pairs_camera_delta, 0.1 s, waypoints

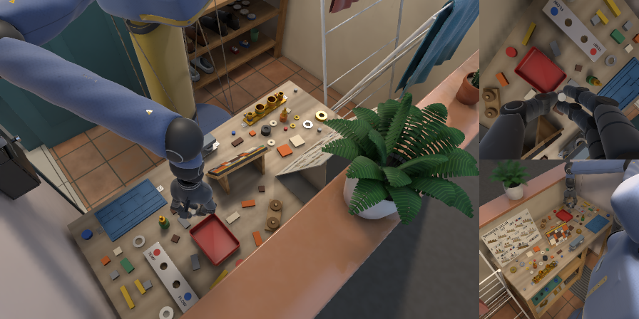R -134 154 898, -5 55 83, -98 -20 7, 2, tips 0 -13 176, 15 16 179, -15 7 177. Base. Camera 1009, 1 -55 -84

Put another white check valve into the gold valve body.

position x=+46 y=-77 z=+43 rotation rx=+1.1 ry=+2.6 rz=+4.3 grip=-2 thumb thumb_x=+0 thumb_y=+6 thumb_z=-2 index index_x=+0 index_y=-9 index_z=-3 middle middle_x=+0 middle_y=-1 middle_z=+0 | base forward=+0 left=+0 turn_left=+0.0
